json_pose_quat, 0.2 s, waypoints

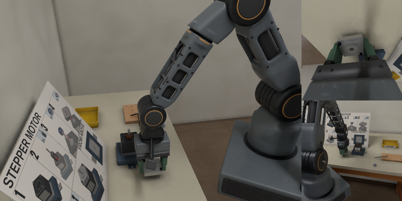R 374 218 40, -1 -1 -100, 82 57 -1, 57. Base. Camera 138 733 560, 37 -80 -47, -91 -42 -1
{"arm": {"position": [0.374, 0.218, 0.040], "rotation": [0.001, -0.465, -0.885, 0.004], "gripper": 0.057}, "base": [0.000, 0.000, 0.000]}

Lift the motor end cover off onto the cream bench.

{"arm": {"position": [0.371, 0.219, 0.031], "rotation": [0.001, -0.465, -0.885, 0.003], "gripper": 0.047}}
